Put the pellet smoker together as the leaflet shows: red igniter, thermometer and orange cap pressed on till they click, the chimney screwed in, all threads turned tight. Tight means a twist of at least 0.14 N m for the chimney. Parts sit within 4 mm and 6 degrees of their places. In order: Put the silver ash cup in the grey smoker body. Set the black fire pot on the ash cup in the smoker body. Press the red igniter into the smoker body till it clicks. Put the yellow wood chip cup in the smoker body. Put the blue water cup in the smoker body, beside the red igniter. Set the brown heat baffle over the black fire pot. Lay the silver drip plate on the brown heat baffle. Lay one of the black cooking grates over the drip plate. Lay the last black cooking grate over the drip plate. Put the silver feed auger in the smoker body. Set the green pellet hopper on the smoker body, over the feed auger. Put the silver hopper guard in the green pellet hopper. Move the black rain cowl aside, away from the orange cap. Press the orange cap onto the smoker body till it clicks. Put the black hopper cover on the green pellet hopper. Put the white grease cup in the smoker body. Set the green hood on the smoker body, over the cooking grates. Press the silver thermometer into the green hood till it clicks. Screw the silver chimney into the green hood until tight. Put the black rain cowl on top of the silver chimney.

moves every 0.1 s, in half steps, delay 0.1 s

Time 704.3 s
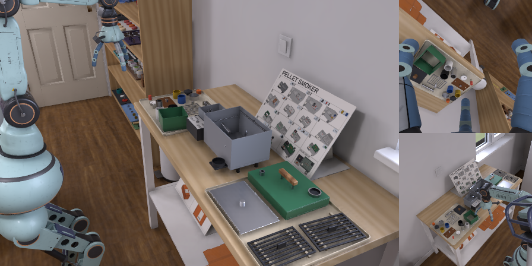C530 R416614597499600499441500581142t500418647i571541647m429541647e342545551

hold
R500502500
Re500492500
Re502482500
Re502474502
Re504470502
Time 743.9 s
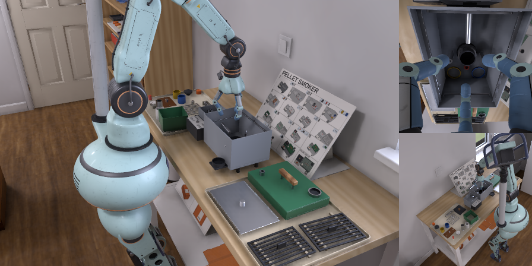C530 R528647554501600500600499493054t500466646i531518647m469518646e466526531

R423508598500496502500t500506498i492495497m508495497
R424514595502494502500t500503500i497498500m503498500
R422516596t500507497i490494496m509495496
R422516596500496502500t500516494i481489491m519489491
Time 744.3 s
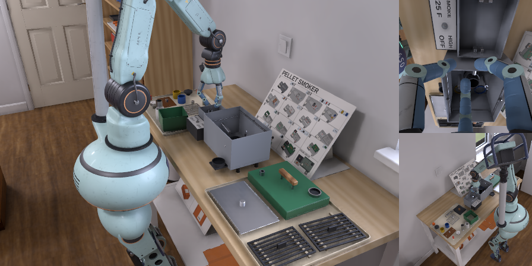C530 R512648574502600499600498496032t500476645i521512645m479512645e461525535

R420516596500494502500t500502499i497498499m503498499
R422516596t500506498i492495496m508495497
R422516596502496502500t500490505i512507506m488507506
R422516596500494502500
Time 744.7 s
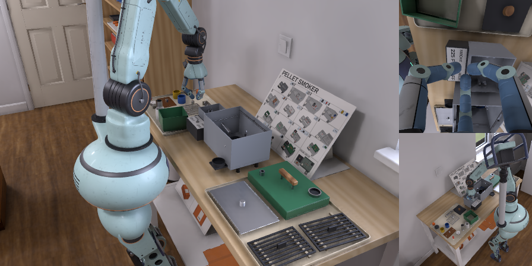C530 R493651597502600498600498500011t500484643i510506641m489506642e460528546

R423516598500494502500
R423516598502496502500
R421516598502496502500
R422516596500494502500
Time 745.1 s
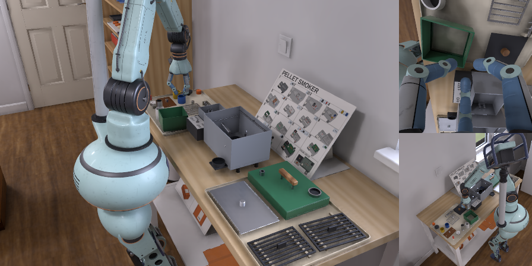C530 R479654615503600498600498503031t500476647i520511646m479512646e459531556

R421518598
R422518596500496500500
R422516596500496500500
R420516596502496502500
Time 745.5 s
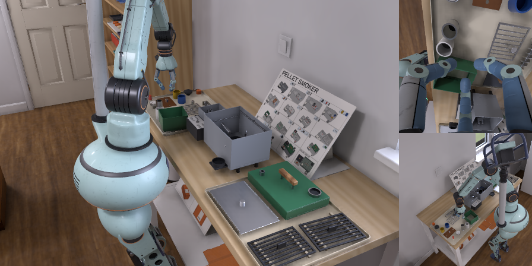C530 R460657638503600496600497507032t500476647i520512646m479512646e452540575

R422516596502496502500
R424520593500496502500
R427522589
R441528572502498500500
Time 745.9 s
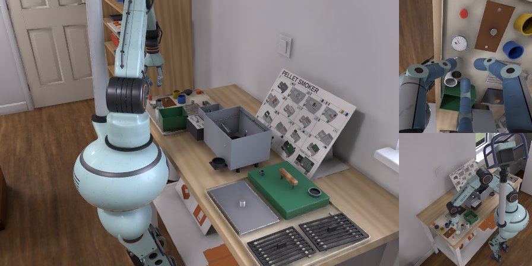C530 R446660656503600496600497510032t500476647i520512646m479512646e446549586

R460530551502498500500
R478520528
R493508509
hold
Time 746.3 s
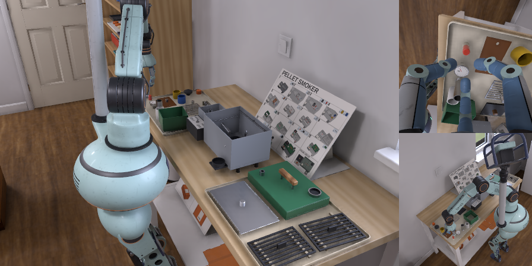C530 R436665668503600496599497511032t500476647i520512646m479512646e441558595

R500500500
R500502500
R500518502
R502536502
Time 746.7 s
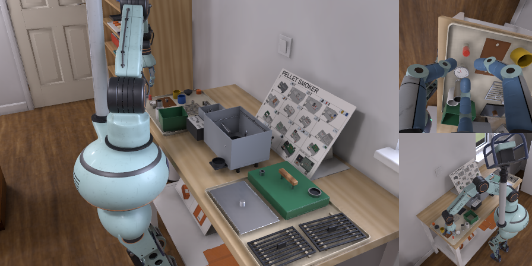C530 R436665668503600497599497511032t500476647i520512646m479512646e441558595

R504552501
R504560501
R500560502
R500552500
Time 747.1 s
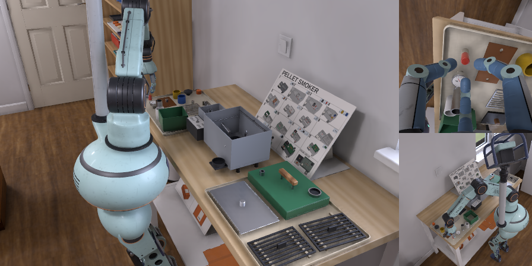C530 R437676668503600497599497511032t500476647i520512646m479512646e441563599

R500530500
R500510500
hold
hold
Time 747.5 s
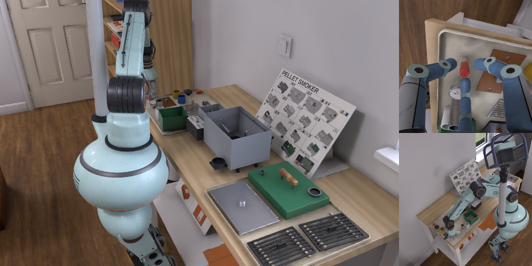C530 R437683668503600497599497511032t500476647i520512646m479512646e441567601

Rt500506500i496498501m503498501
hold
Ri496498500m504498500
Rt500506500i495497500m505497500
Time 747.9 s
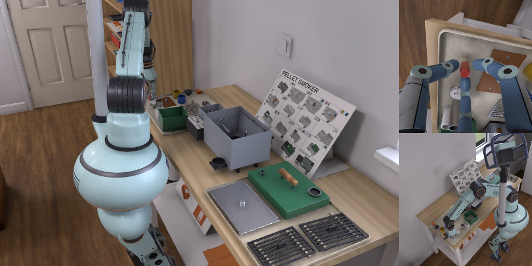C530 R437683668503600497599497511025t500481647i518510647m481511647e441567601

Rt500505500i495497500m505497500
Rt500505500i495497500m505497500
Rt500506500i494497500m505497500
Rt500501499i494497499m501499499
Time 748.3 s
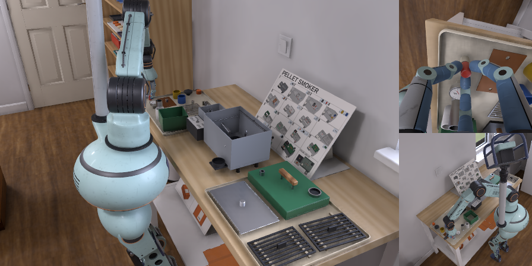C530 R437683668503600497599497511015t500486647i513508647m486508647e441567601

Rt500505497i493496496m507496496
Rt500513492i484490489m517490489
Rt500517491i481489486m521489487
Rt500516492m520489488
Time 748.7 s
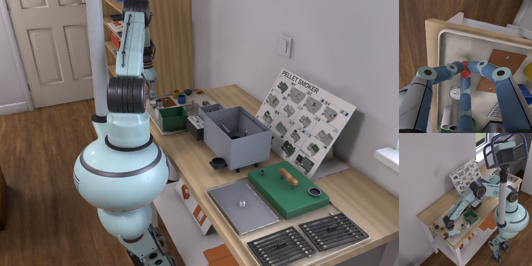C530 R437683668503600497599497511011t500487646i511506647m487507646e441567601

R500498500t500515492i482490488
R500486500
R500470500
R500456500
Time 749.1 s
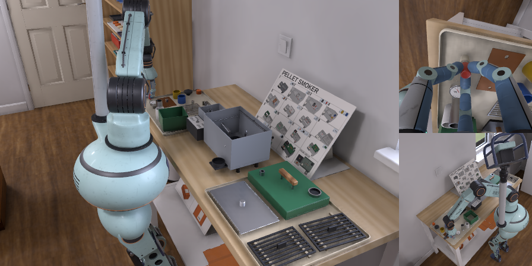C530 R437680668503600497599497511011t500488646i511506646m487508646e441565600

R503444495t500515492i481489487m520488487
R520432472t500516492i480489487m521488487
R540426447t500516491i480488486
R560438423t500517490i478488485m523487485
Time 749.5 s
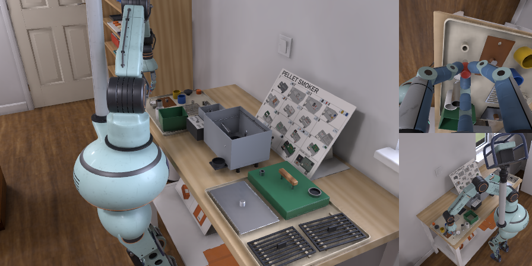C530 R440668665503600497599497511011t500488646i511506646m487508646e442559595

R572458409t500519489i476486483m525485483
R576472405t500520488i475486481m526485481
R577478402
R579480400
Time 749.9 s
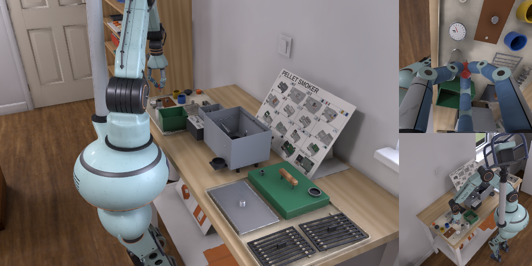C530 R455659645503600498599498511010t500488646i511506646m487508646e450544580

R577480400
R577480400498502500500
R577482400
R577482402
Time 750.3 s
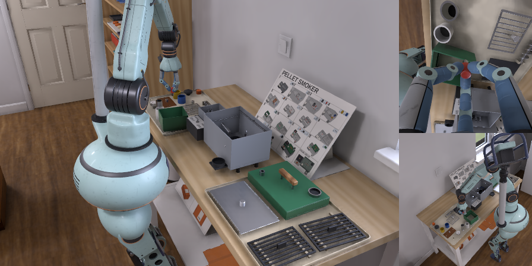C530 R473654621502600498600499510010t500488646i511506646m487508646e457532560

R577480402
R575480403
R575482403
R577482402
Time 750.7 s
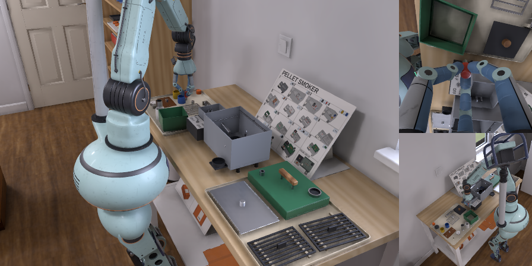C530 R488650602501600498600499510010t500488646i511506646m487508646e459528548

R579480400498502498500
R579480400
R579480400
R579480400
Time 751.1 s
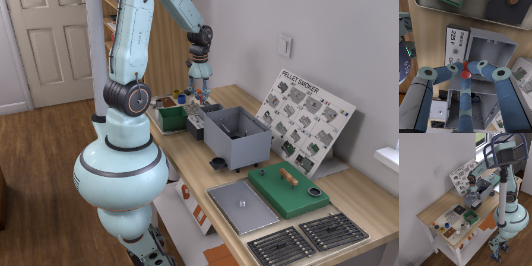C530 R506645579501600498600499509010t500488646i511506646m487508646e458525534

R577480400
R579480400496502499500
R579482400
R581486400
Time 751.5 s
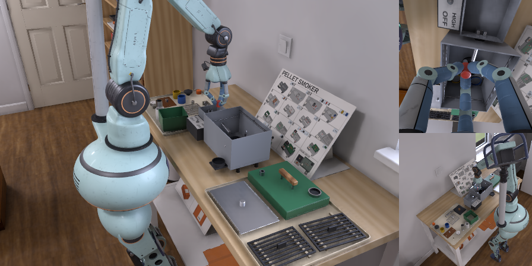C530 R523641557501600498600499508010t500488646i511506646m487508646e460525530

R577496402
R570524409
R560556423m525484482
R541584453
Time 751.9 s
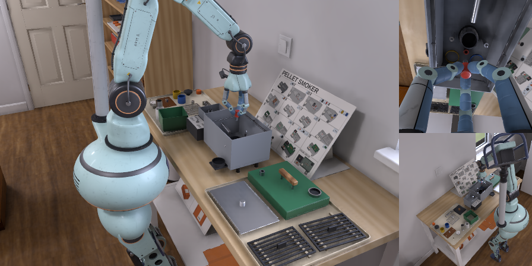C530 R538646538501600498600499508010t500488646i511506646m487507646e471527528

R519598481
R505588495
R500566500
R500536500
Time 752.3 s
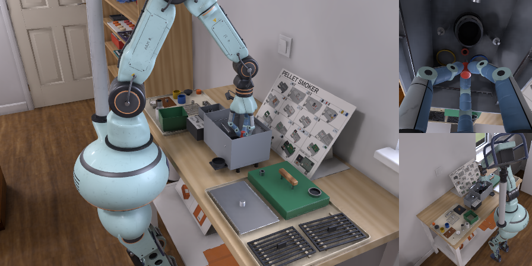C530 R540664536501600497600499508010t500488646i511506646m487507646e485533530

hold
hold
hold
R498516500498500498500
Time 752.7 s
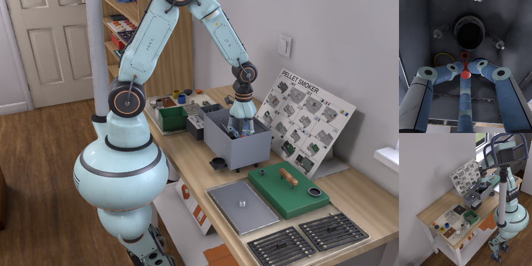C530 R540665536501600497600499508010t500488646i511506646m487507646e486534530

R496530501
R498530500498500500500
R500522500
R500518500
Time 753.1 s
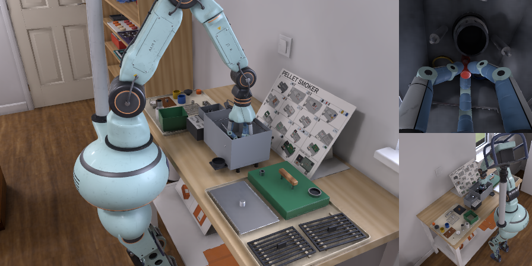C530 R539671536502600495600499508010t500488646i511506646m487507646e489536531

R500516500
R500518500
R500516500
R500510500
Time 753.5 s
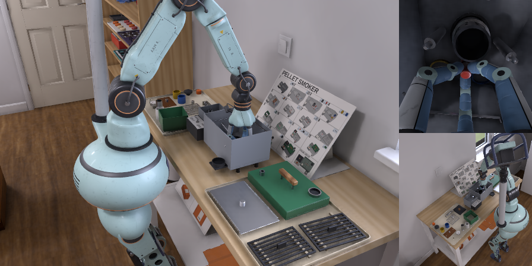C530 R539675536502600495600499508010t500488646i511506646m487507646e492538532

hold
hold
R500510500
R500516500
R500520500
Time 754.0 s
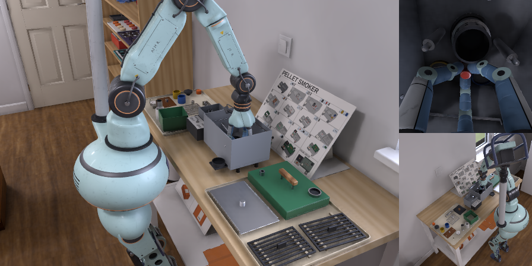C530 R539675536502600495600498508010t500488646i510506646m487507646e493538532

R502522500
R502524498
R500520500
R500514500
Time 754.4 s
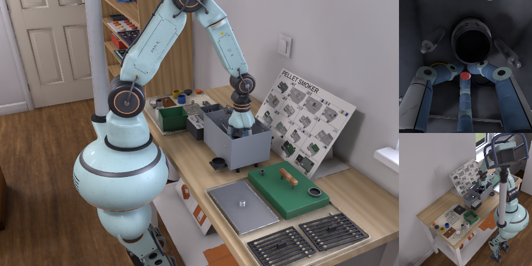C530 R539676536502600495600498508010t500488645i510506645m487507645e493539532

R500504498
R500498498
R500494500
R500492500
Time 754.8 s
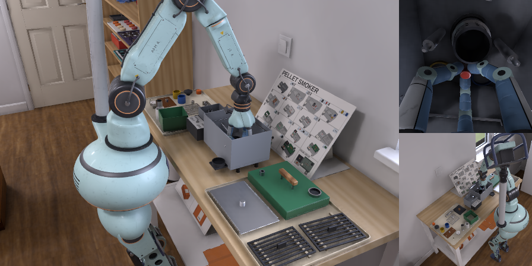C530 R539675536502600495600499508010t500488646i511506646m487507646e492538532

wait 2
R500498500
R500500500t500516491i481489487m520489487
R500500500t500506498i493496497m507496497
Rt500499500i501501500m499501500
Rt500497500i503502500m497502500
Rt500495500i504503500m496502500
Rt500492500i507504500m494504500
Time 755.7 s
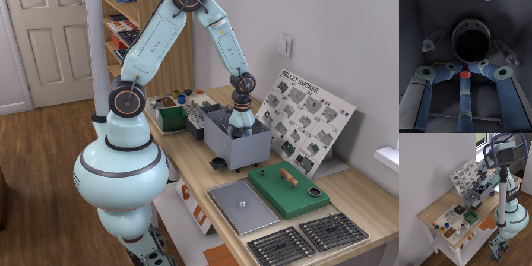C530 R539675536502600495600498508017t500484646i513508646m484508646e492538532

Rt500493500m496503500
Rm498502500
hold
hold
hold
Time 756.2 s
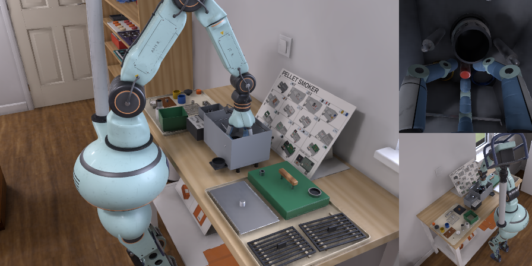C530 R539675536502600495600499508029t500477646i519511646m480511646e492538532

R500476498
R500448498
R498418500
R497400505
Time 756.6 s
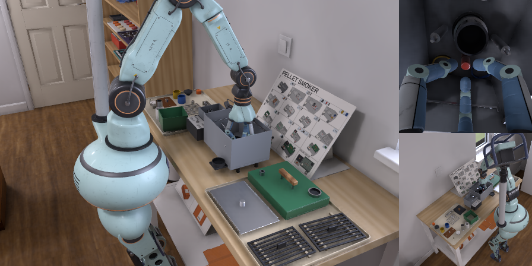C530 R539665536502600495600498508029t500477646i519511646m480511646e484533530

R488396524502500502500
R476408551t500504500i496498500m504498500
R462442579
R454476601t500504500m504498500
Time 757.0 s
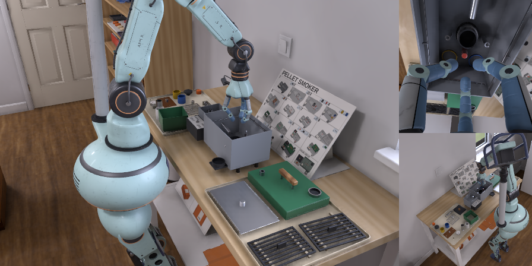C530 R536647543502600496600498508026t500479646i518510646m482511646e471528529

R449498610t500503499i496498498m504497498
R449510612502500502500t500510496i487493494m513492494
R447516612t500503499i496498498m504497498
R447518612t500507497i491495496m509495496
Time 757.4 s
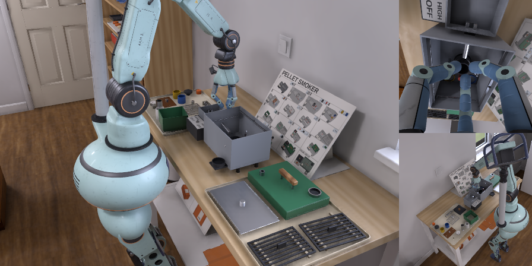C530 R525646566502600496600498508008t500486644i510506643m490506644e466527534

R449518610505498503500t500495503i507503504m493504504
R449518612
R447518612
R447518610
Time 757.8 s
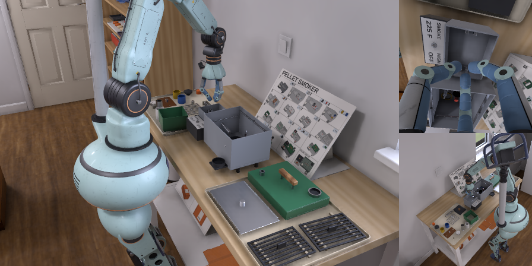C530 R514650590501600496600499509015t500484646i513507646m487507646e468529543

R447518612504500501500m499501500
R449518610
R447518612
R446518614
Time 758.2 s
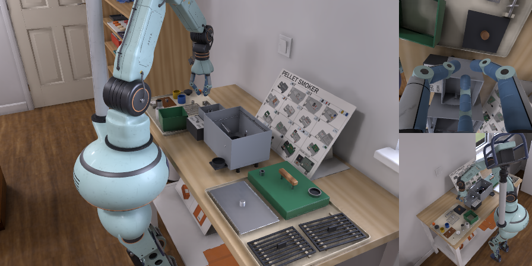C530 R503653613501600497600499509019t500482647i515508647m485509646e468533556

R446518614504498501500
R447518612
R447518612
R447518612
